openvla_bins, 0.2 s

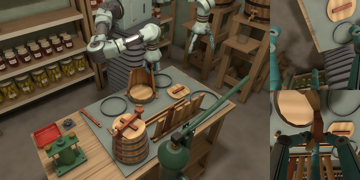R 104 -104 1142, 9 75 65, 99 -13 2, 9, tips 0 -17 146, 9 6 144, -8 6 144. L 366 -257 1174, 4 76 65, -69 49 -53, 142, tips 0 82 147, 71 -41 147, -71 -41 147. Base. Camera 856, -4 -76 -65

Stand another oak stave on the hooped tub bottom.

128 127 130 128 129 129 0 128 128 128 128 128 128 128 128 128 128 128 128 128 128 128 255 128 128 128 128 128 128 128 128 128 128 128 128
